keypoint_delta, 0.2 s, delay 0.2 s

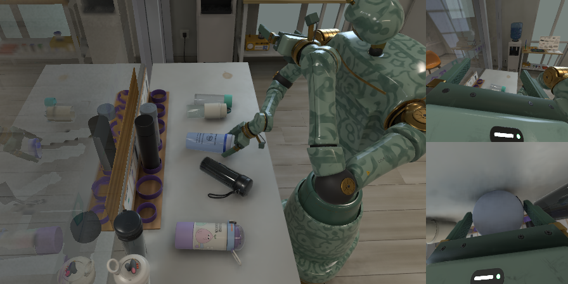R 80 1036 1030, -67 74 11, -15 1 -99, 110. L 200 442 896, -32 7 94, 91 28 29, 110. Base. Camera 1074, 1 70 71, 100 -2 0

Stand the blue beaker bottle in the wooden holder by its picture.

R500500500495501468505500532 L500500500
